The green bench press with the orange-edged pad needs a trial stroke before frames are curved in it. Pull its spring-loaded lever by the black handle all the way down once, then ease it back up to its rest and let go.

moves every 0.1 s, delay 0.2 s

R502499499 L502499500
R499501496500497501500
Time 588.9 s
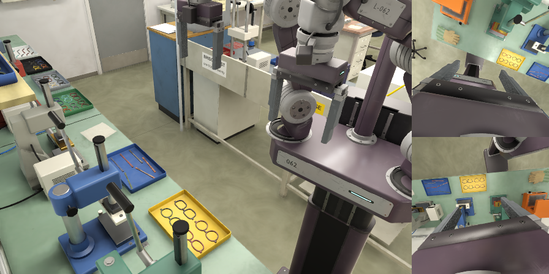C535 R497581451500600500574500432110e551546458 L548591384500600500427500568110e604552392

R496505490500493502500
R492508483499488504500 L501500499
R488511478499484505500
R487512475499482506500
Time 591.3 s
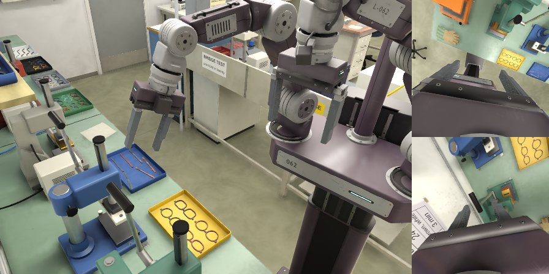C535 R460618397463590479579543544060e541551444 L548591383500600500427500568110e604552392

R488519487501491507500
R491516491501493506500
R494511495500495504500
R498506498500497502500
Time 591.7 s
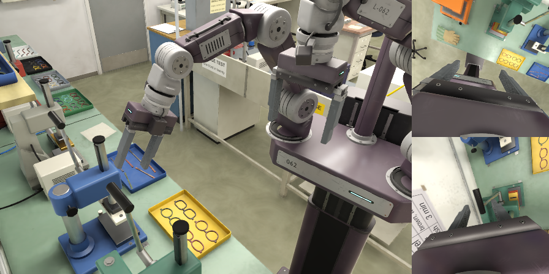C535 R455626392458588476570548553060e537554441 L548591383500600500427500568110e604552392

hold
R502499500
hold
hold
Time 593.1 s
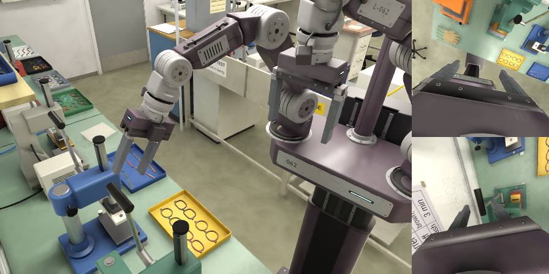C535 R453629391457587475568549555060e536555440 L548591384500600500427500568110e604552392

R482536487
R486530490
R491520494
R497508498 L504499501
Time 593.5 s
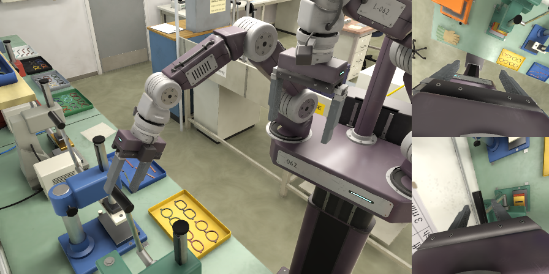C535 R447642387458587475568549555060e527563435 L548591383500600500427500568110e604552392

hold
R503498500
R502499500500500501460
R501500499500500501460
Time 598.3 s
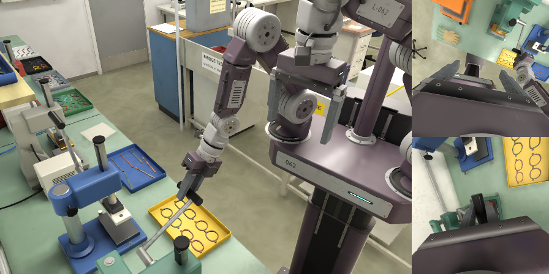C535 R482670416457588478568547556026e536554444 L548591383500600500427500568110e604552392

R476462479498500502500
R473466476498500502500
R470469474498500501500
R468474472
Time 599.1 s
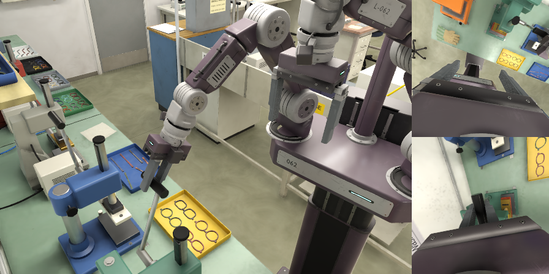C535 R460648398458588476568548555026e535555441 L548591383500600500427500568110e604552392

R474494477498500501500
R479496481
R484498485
R489498490
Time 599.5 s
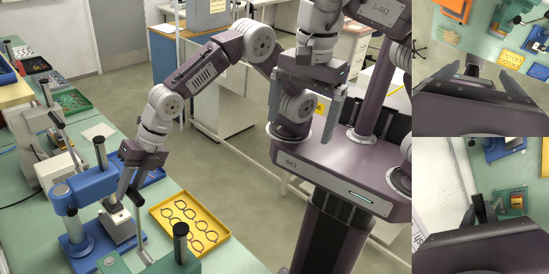C535 R448646388459588475568548555026e527563435 L548591383500600500427500568110e604552392

R494499494
R498498497
R500498499
R500498499499500501500
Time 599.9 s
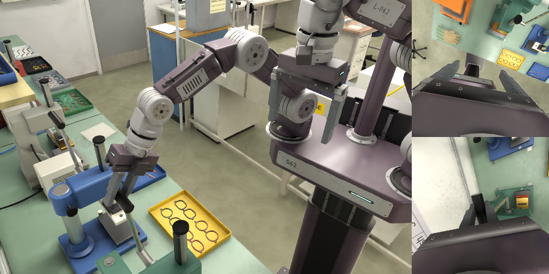C535 R444646385458587475568548555026e525566433 L548591384500600500427500568110e604552392

hold
hold
R500498499499500501524
hold
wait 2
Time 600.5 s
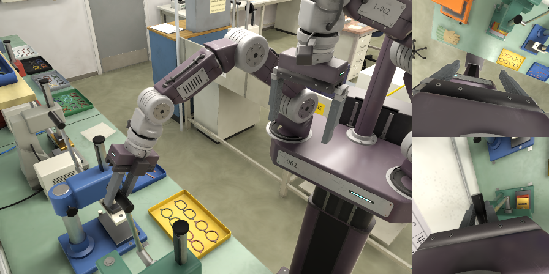C535 R444646385458587475568549555026e525566433 L548591384500600500427500568110e604552392

R503498501500500501540
R507489503500500501540
R512478506500500500531
R518468510
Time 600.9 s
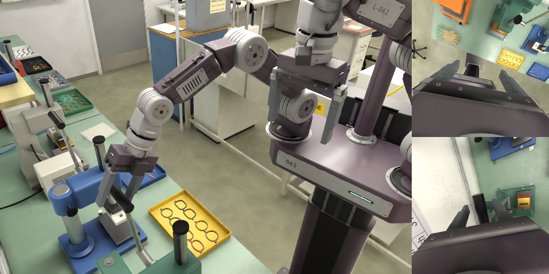C535 R444646385457587474567550555089e526564434 L548591383500600500427500568110e604552392

R521461513
R522458513
R521460512
R517467509
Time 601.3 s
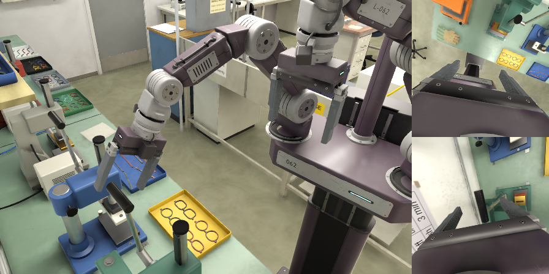C535 R451632389457586474567550555110e535556439 L548591384500600500427500568110e604552392

R513476507
R508487504
R503495501
hold
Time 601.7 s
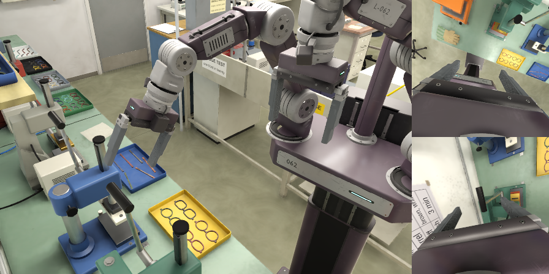C535 R457620393457586474567550555110e541552443 L548591383500600500427500568110e604552392

hold
hold
hold
hold
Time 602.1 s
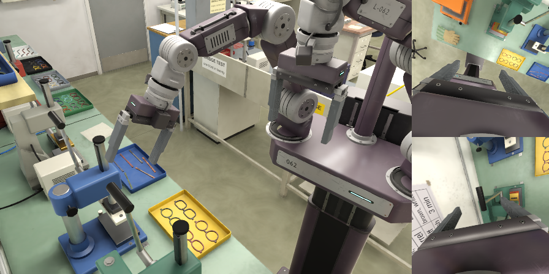C535 R457619393457587474567549555110e540552443 L548591383500600500427500568110e604552392

hold
hold
hold
hold
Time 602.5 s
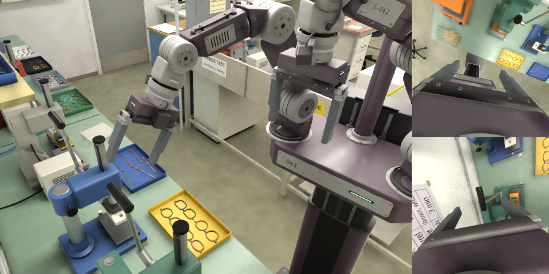C535 R457619393457587474567549555110e540552443 L548591383500600500427500568110e604552392

hold
hold
hold
hold
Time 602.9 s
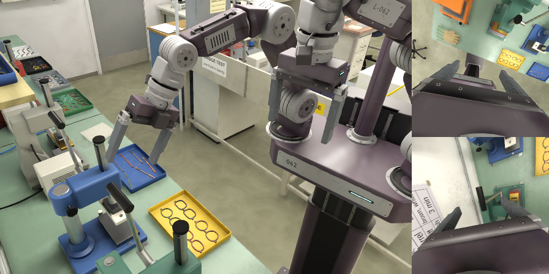C535 R457619393457587474567549555110e540552443 L548591383500600500427500568110e604552392

done
